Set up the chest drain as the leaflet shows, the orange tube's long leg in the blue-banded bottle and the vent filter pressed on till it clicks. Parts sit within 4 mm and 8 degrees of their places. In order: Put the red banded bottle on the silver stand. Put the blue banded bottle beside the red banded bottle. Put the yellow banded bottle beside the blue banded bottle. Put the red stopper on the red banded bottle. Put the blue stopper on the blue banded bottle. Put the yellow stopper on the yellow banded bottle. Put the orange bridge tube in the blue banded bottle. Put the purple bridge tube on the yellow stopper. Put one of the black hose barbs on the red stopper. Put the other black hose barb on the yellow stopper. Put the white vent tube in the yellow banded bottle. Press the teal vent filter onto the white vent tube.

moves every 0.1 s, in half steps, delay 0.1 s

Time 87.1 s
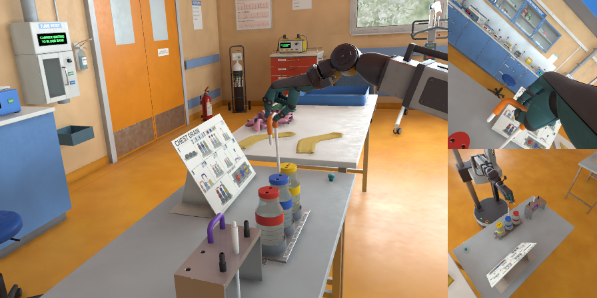C518 R530558503463592515415461535009t515540621i521564623m503565625r491532578l482532570e592530474

hold
R500510502500506502500
R500518502501510506500
R502522500501512508500
R502522500501512508500
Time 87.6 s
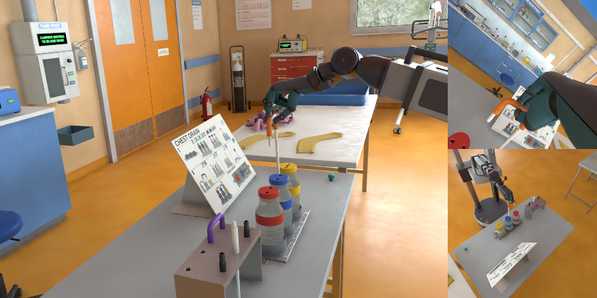C518 R530560503462591516417459538009t515540621i521564623m503565625r491532578l482532570e592532472

R502520500
R500518502
hold
R500504502
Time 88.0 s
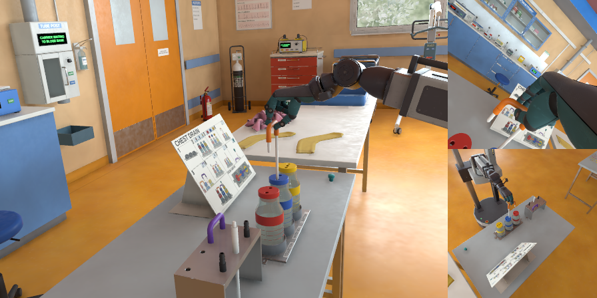C518 R531564502460590519421456542009t515540621i521564623m503565625r491532578l482532570e593537470

hold
hold
R500520502
R500542502
R500558502
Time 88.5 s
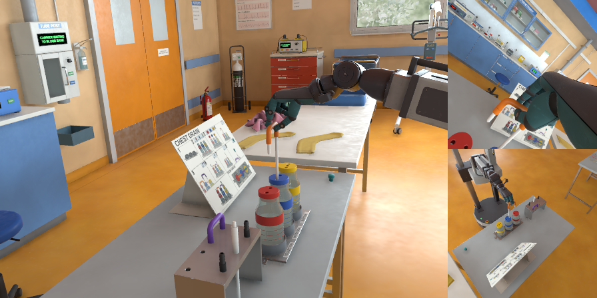C518 R531566502460590519421456542009t515540621i521564623m503565625r491532578l482532570e593538470

R500562502
R500564502
R500564502
R500558502498500500500
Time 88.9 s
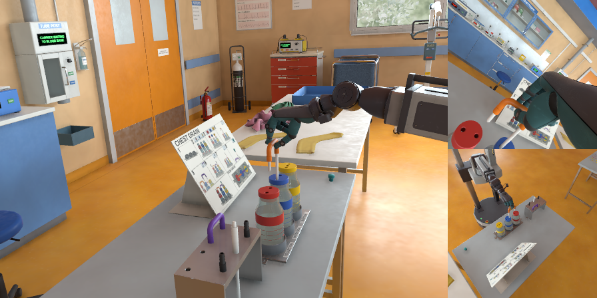C518 R531578502460590519421455542009t515540621i521564623m503565625r491532578l482532570e594549469

R500546502
R502526502
hold
R500500502
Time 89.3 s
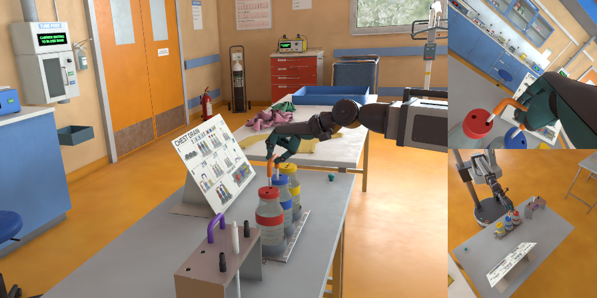C518 R531588502459590518421456542009t515540621i521564623m503565625r491532578l482532570e594556470

hold
hold
R499502504
R499504504
R499510504
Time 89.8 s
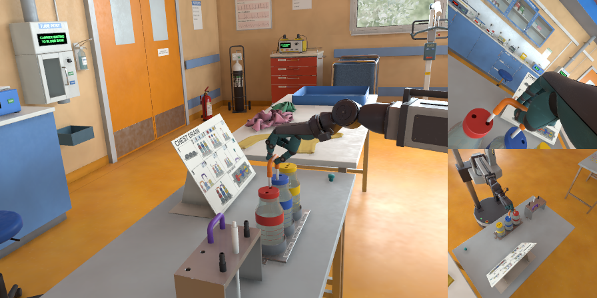C518 R531588503460590518421456542009t515540621i521564623m503565625r491532578l482532570e594556470

R500516502
R500524502
R500528502
R500530502
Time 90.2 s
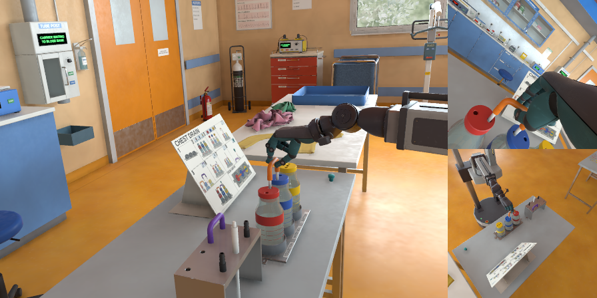C518 R531591503460590518421456542009t515540621i521564623m503565625r491532578l482532570e594559470

R500528500
R500518500
R500506502
hold
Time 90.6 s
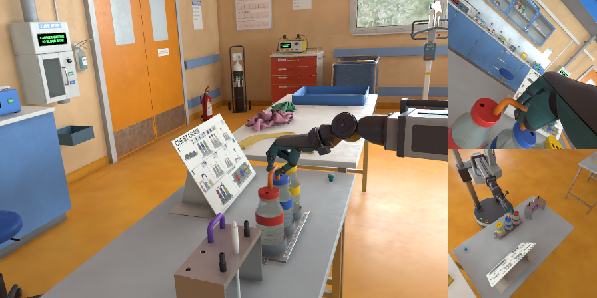C518 R531597503460590518421456542009t515540621i521564623m503565625r491532578l482532570e594563470

hold
Rt500502500i500497500
Rt500501500i500499500m500499500
Rt500500499i500501500m500501500l499500500
Rt500500499l499500500
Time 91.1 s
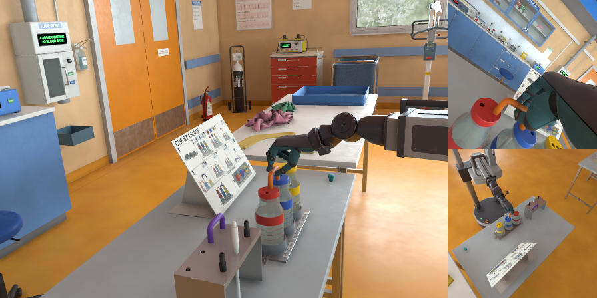C518 R531597503460590518421456542010t515539622i521564623m503565625r491532578l482532570e594563470

Rt500499500i500501500m500501500l501500500
Rt500499500i500501500m500501500l501500500
Rt500497500i499503500m499503500
Rt500491500i500506500m500505499
Rt500488501i502509500m502506499
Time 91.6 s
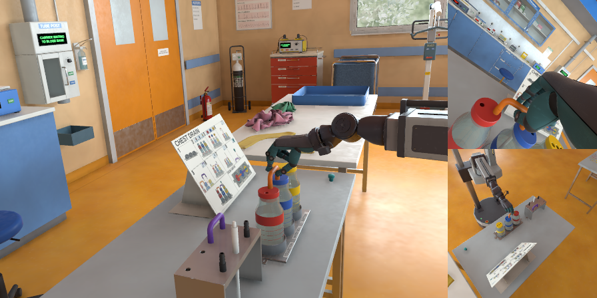C518 R531597503460590518421456542014t515537621i521566623m503567625r491532578l481532570e594563470

R500498502t500488500i503508499m503505498l501501501
R500482502t500492500i502504499r501500500
R498464500i501501499
R492462487500498498500i501499500m501500500
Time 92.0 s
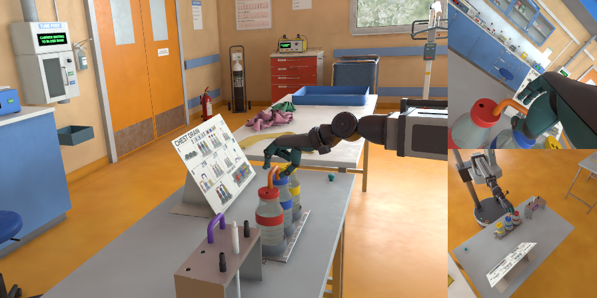C518 R531595503460590518421456543035t515524622i523575623m505573623r491532578l482532570e594562470

R481468467499498496500i501498500
R464474440499498496500
R449482422497496495500i500499500
R438494414499496496500
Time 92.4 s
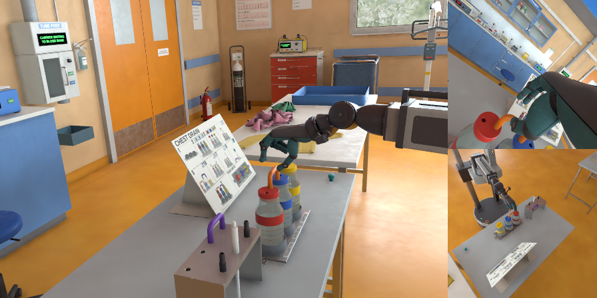C518 R527588495462591517420458542036t515523622i524573623m506574623r492532579l482532570e590556464

R430504415499496496500
R428510416499496496500
R425514418499496496500
R427518420499496496500
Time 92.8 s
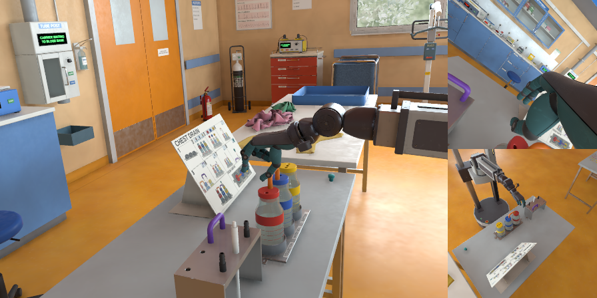C518 R513588477465592516417461540035t515523622i524573623m506574623r492532579l482532570e578554451

R427522422499496496500
R431528423499496496500
R436532428498496498500
R454532445498496498500
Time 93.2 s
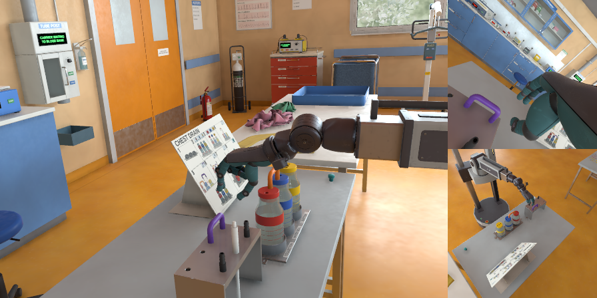C518 R498593460468593515415464539035t515523622i524573623m506574623r492532579l482532570e563557439

R469526463
R486514484
R495506495
hold
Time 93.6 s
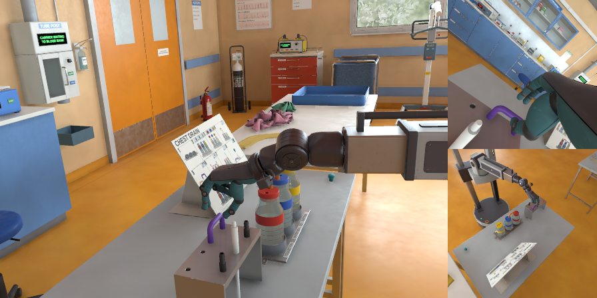C518 R490598451468594514414466537035t515523622i524573623m506574623r492532579l482532570e556561432

hold
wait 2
R501498504
hold
hold
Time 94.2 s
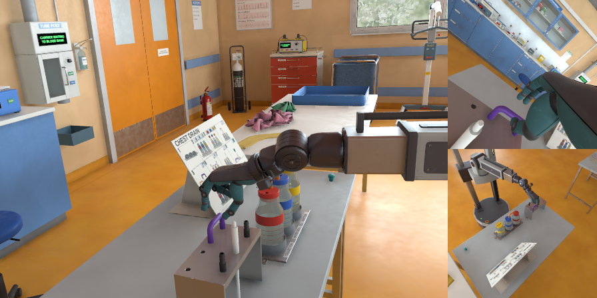C518 R490598451468594514414465537035t515523622i524573623m506574623r492532579l482532570e556561432

hold
R501514504
R501528504500502500500
R499532504
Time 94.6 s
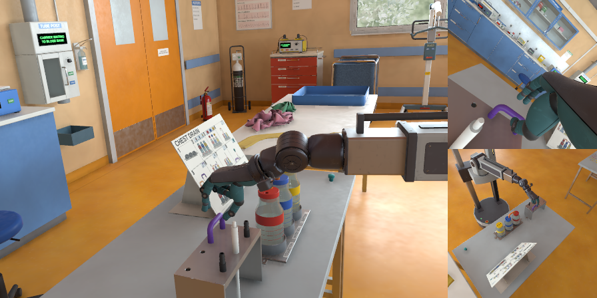C518 R491600451468594514414465537035t515523622i524573623m506574623r492532579l482532570e556562432

R500528502
R500518502
hold
hold
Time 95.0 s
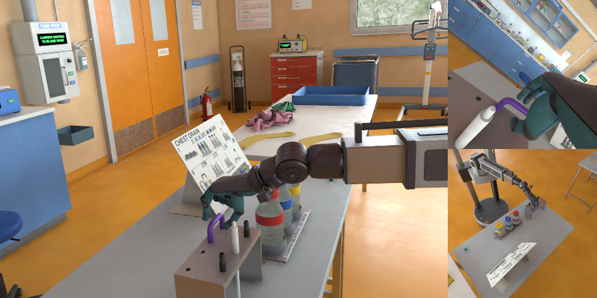C518 R490605451468594514414465538035t515523622i524573623m506574623r492532579l482532570e556566432

hold
Rt501509501i498497500m498497501
hold
Rt501510500i499497500m498497501
Rt502511499i500497500m499496501
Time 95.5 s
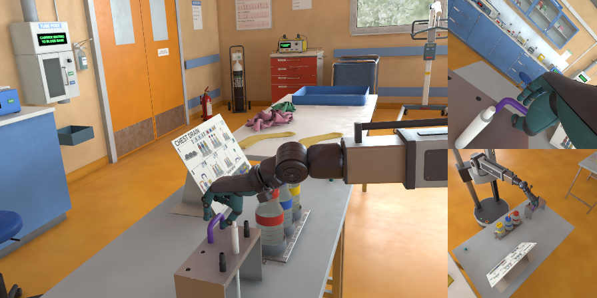C518 R490605451468594514414465538026t516530623i522570623m504571624r492532579l482532570e556566432

Rt502511499i500497500
Rt501508499i500497500m499496500
Ri500497500m500495500
Ri500497500m500495500
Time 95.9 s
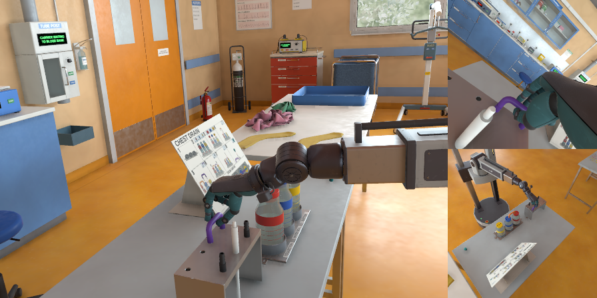C518 R490605451468594514414465538011t517541622i522567623m503567625r492532579l482532570e556566432

Rt500504498i500497500m500494499
Ri499497500m500493498
Rt499505498i499497500
Rt499507497i499494499
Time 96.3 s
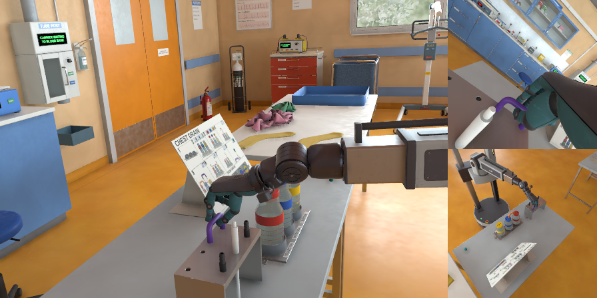C518 R490605451468594514414465538009t517540622i522565623m503564625r492532579l482532570e556566432

R501496504t499509496
R501478504t499510496
R499456504
R501448508
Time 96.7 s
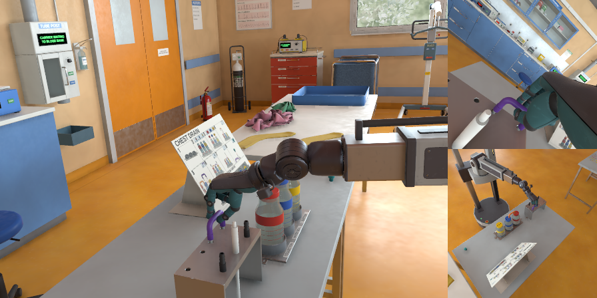C518 R491602451468594514414465538009t516540622i521564623m503563625r492532579l482532570e556565432

R505450519
R516452545
R526452571500500502500
R535458590
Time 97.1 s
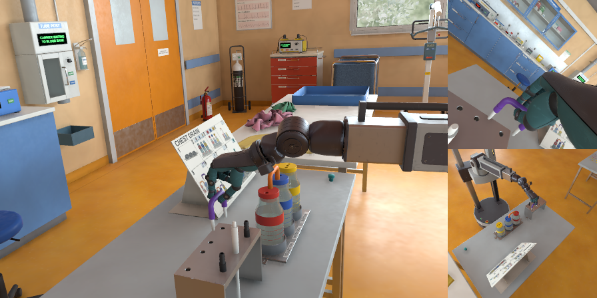C518 R493591458468594514414465538009t516540622i521564623m503563625r492532579l482532570e557556436

R538462599502498502500
R540470601502498502500
R539474603
R541480603502500502500
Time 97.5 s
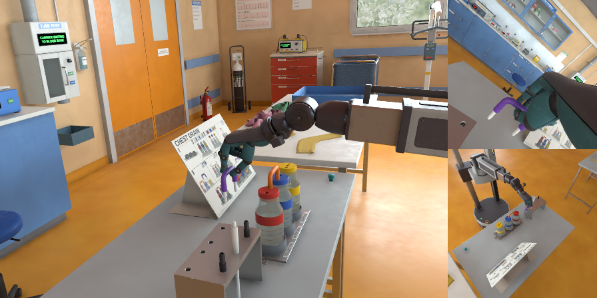C518 R501584477467593514414464537009t516540622i521564623m503563625r492532579l482532570e564550452

R543484604
R547486602502500502500
R550488600502500502500
R554492597502500502500
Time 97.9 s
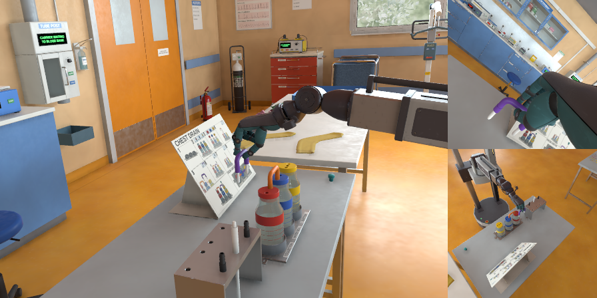C518 R510580499465593514415462536009t516540622i521564623m503563625r492532579l482532570e572547470

R559496596
R565502591502500500500
R573508582
R582518563500498498500
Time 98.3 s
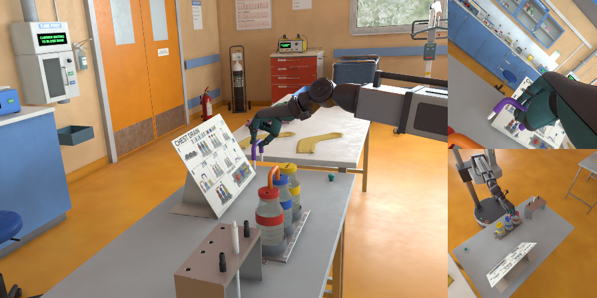C518 R523580518464592515415461535009t516540622i521564623m503563625r492532579l482532570e582547486

R584528545
R571528525498498498500
R549524509499498496500
R524514504
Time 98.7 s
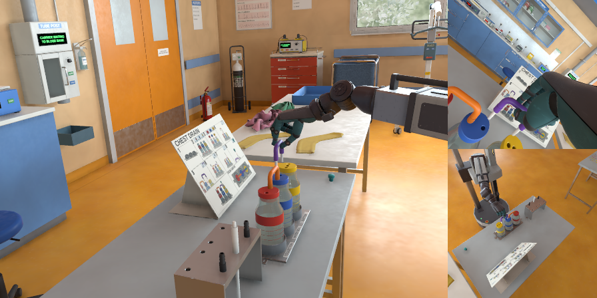C518 R539585526464592514414462534009t516540622i521564623m503563625r492532579l482532570e597551494

R508506503498500498500
hold
hold
R498500500
hold
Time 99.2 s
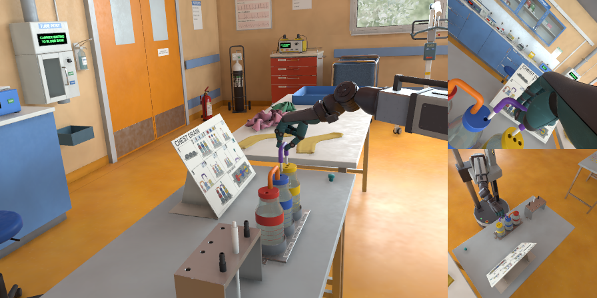C518 R541586526466593513413463534009t516540622i521564623m503563625r492532579l482532570e599552495

R498500500
R498500500
R498500500
hold
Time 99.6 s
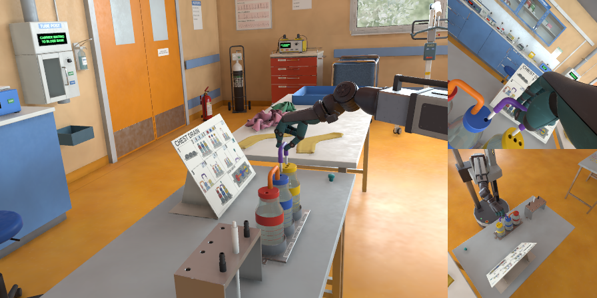C518 R541586526466593513413463534009t516540622i521564623m503563625r492532579l482532570e599552494

hold
R498508500502502502500
R498514500501506504500
R500518500501506504500
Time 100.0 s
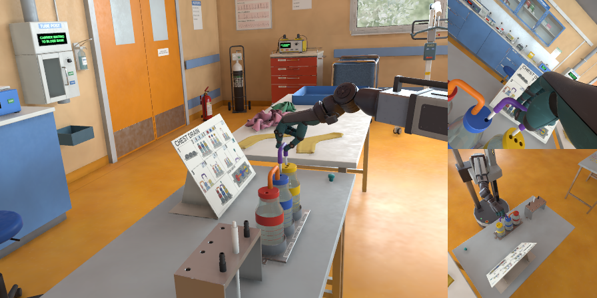C518 R540587526465593514414462534009t516540622i521564623m503563625r492532579l482532570e599552494

R500518502
R500512502
hold
hold
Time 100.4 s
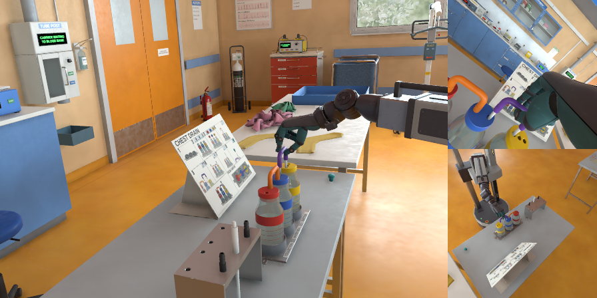C518 R540590526464592515415461536008t516540622i521564623m503563625r492532579l482532570e599556493

hold
hold
hold
R499500504
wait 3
R500514500
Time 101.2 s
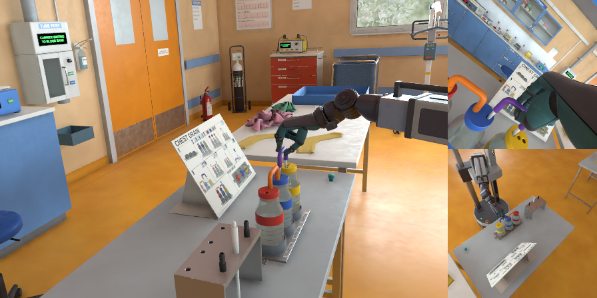C518 R540590526464592515415461536008t516540622i521564623m503563625r492532579l482532570e599556493

R500528500
R500532500502500500500
R500528502
R500518502
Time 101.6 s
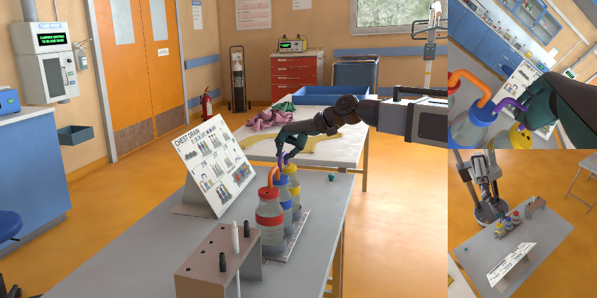C518 R540594526464592516415460536008t516540622i521564623m503563625r492532579l482532570e599559492

hold
hold
Rt499502500i500497500m500496499
Rt500501500i500499500m500499500
Rt500500499i500501500m500501500
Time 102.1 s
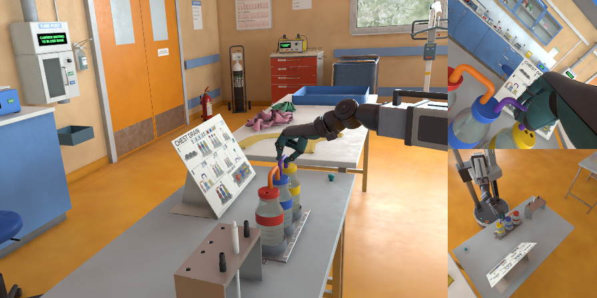C518 R540596526464592516415460535009t516539622i521564623m503563625r492532579l482532570e599561492

Rt500500499
Ri500501500m500501500
Rt500499500i500501500m500501500
Rt500497500i500503500m500503500
Rt500491500i500506500m501505499
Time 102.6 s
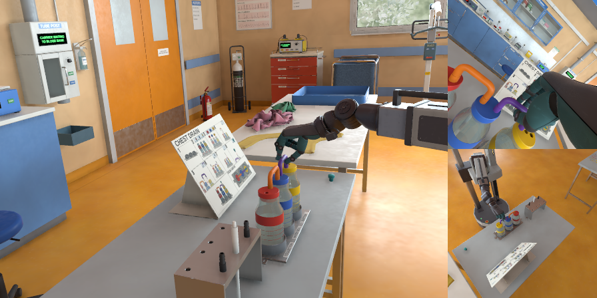C518 R540596526464592516415460535012t516538622i521565623m503565625r492532579l482532570e599561492

Rt500488500i501509499m502507498
R498498500t499488500i502509499m502507498
R498482500i502505500m502504499
R498462498500498500500i501501500
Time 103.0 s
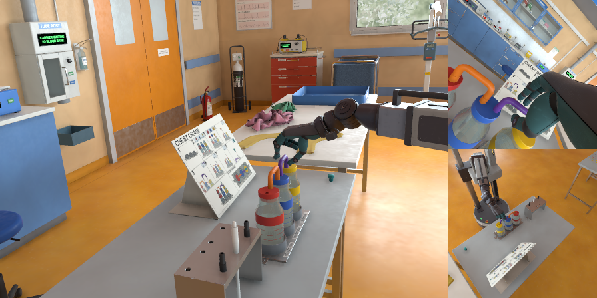C518 R540596526464592516415460535031t515526622i522574623m505572623r492532579l482532570e599561492

R497452481503492496500i500498500
R492452458503486492500i500497500
R486458429503480490500t500499500
R479466408505474491500
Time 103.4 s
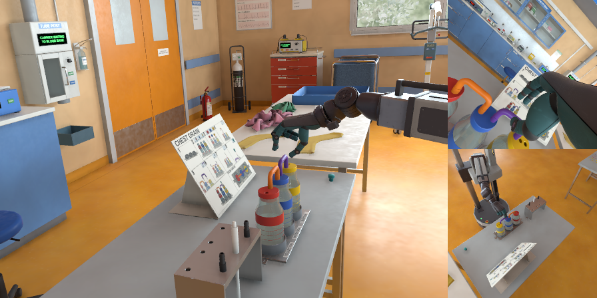C518 R540587521465592516413462530036t515523622i523574623m506574623r492532579l482532570e599553490

R471476399507472491500m501499500
R463488397506472489500
R459496397506472489500
R457500396505472491500
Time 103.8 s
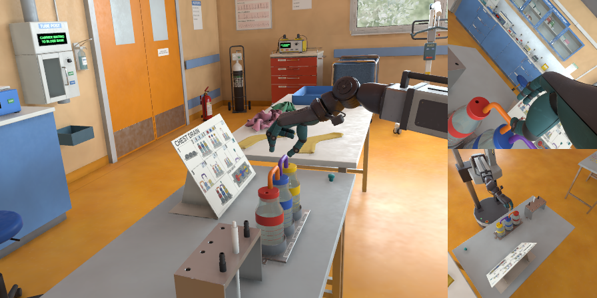C518 R534582500470594514406468511036t515522622i523573623m507573623r492532579l482532570e594546477

R455500394507472491500
R457502396507472491500
R457502396507472493500
R459502397505472493500
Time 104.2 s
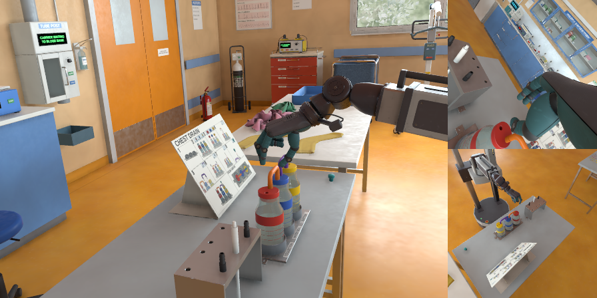C518 R526582478474595515404475491036t515522622i523573623m507573623r492532579l482532570e586544464

R459502397507472491500
R459504395507472491500
R461504395507472493500
R463504395507472493500
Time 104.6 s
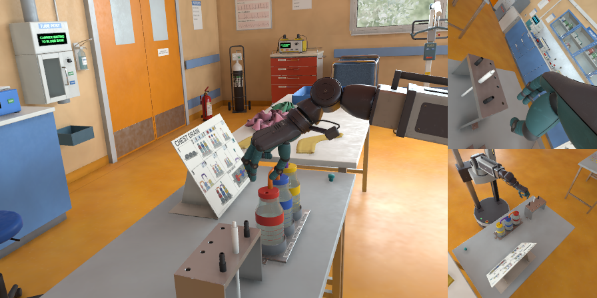C518 R517582456477596516406482470036t515522622i523573623m507573623r492532579l482532570e576543450

R463506395509472493500
R461512397509472495500
R458524401509472495500
R455538408509472493500
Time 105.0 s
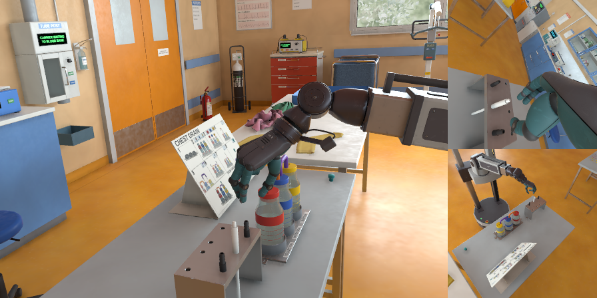C518 R509584434478596518413490451036t515522622i523573623m507573623r492532579l482532570e567542435

R448554428509474493500
R445564449509474495500
R454560473505480497500
R467546491502486498500
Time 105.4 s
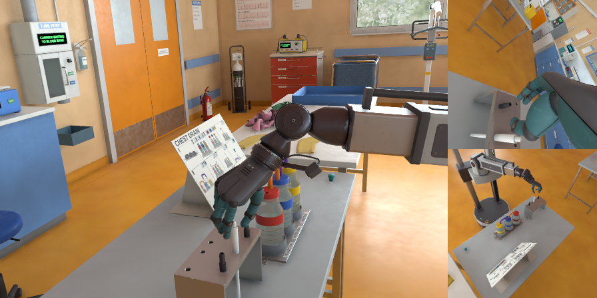C518 R499594417479595522424498435036t515522622i523573623m507573623r492532579l482532570e553548424

R482524501
R493508503500498500500
hold
hold
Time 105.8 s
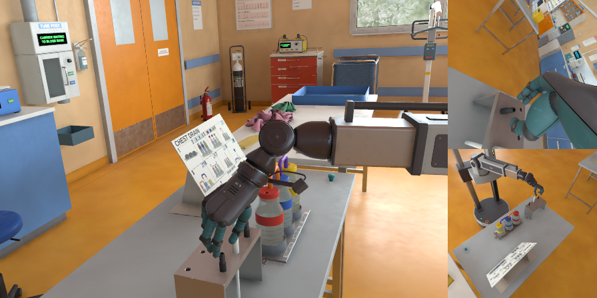C518 R495601416479595522428500430036t515522622i523573623m507573623r492532579l482532570e547553424

R499516504
R497534506
R497540506
R499534504
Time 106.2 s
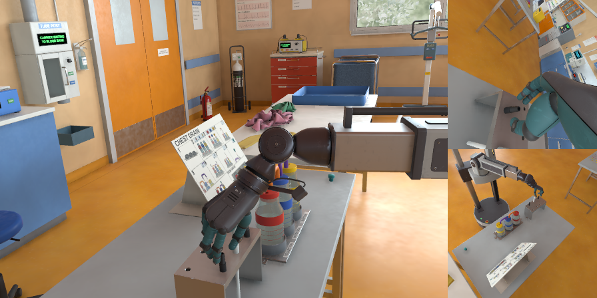C518 R494605416479595522428500430036t515522622i523573623m507573623r492532579l482532570e547556424

R500520502
hold
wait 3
Rt501506500i498497500m498496500
Rt501508501i499497500m498497501
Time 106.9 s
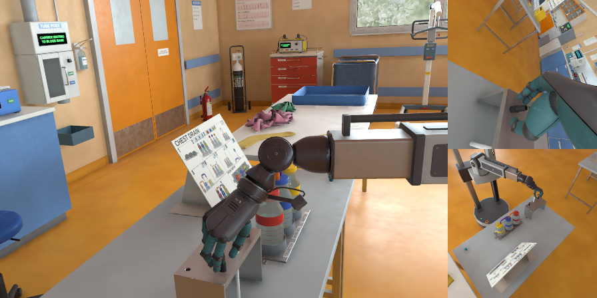C518 R494609416479595522428500430036t515522622i523573623m507573623r492532579l482532570e547560424

Rt501508501i500496500m498495500
Rt501508500i500495499m499494499
Rt501510499i500495499m499494498
Rt501510499i499495499m500494498
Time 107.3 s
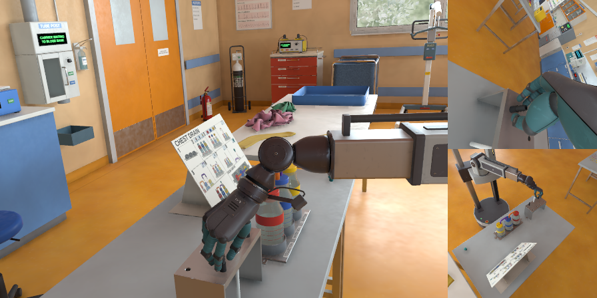C518 R494609416479595522428500430021t516531622i523568623m504567623r492532579l482532570e547560424

Rt501508499m500495499
Ri500497500m500495499
Rt500502500i500497500m500495499
Rt500503499i500496499m500495498
